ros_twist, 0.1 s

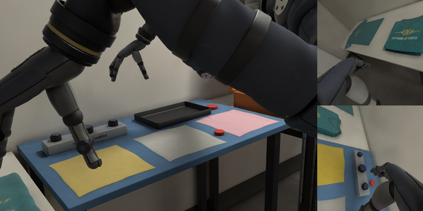R 459 -312 242, 0 0 -100, 100 0 0, 96, tips 15 -12 123, 21 106 124, 4 106 125, -13 107 122, -28 104 102. L 488 486 290, 0 0 -100, -100 0 0, 96, tips 15 12 123, 21 -106 124, 4 -106 125, -13 -107 122, -28 -104 102. Base. Camera 346 822 441, 1 -96 -26, -100 0 -6

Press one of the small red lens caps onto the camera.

right_twist: {linear: {x: 0.000, y: 0.000, z: 0.000}, angular: {x: 0.00, y: 0.00, z: 0.00}}
right_gripper: {position: 0.096}
right_thumb: {thumb_x: 0.000, thumb_y: 0.000, thumb_z: 0.000}
right_index: {index_x: 0.000, index_y: 0.000, index_z: 0.000}
right_middle: {middle_x: 0.000, middle_y: 0.000, middle_z: 0.000}
right_ring: {ring_x: 0.000, ring_y: 0.000, ring_z: 0.000}
right_little: {little_x: 0.000, little_y: 0.000, little_z: 0.000}
left_twist: {linear: {x: 0.000, y: 0.000, z: 0.000}, angular: {x: 0.00, y: 0.00, z: 0.00}}
left_gripper: {position: 0.096}
left_thumb: {thumb_x: 0.000, thumb_y: 0.000, thumb_z: 0.000}
left_index: {index_x: 0.000, index_y: 0.000, index_z: 0.000}
left_middle: {middle_x: 0.000, middle_y: 0.000, middle_z: 0.000}
left_ring: {ring_x: 0.000, ring_y: 0.000, ring_z: 0.000}
left_little: {little_x: 0.000, little_y: 0.000, little_z: 0.000}
cmd_vel: {linear: {x: 0.000, y: 0.000}, angular: {z: -0.63}}
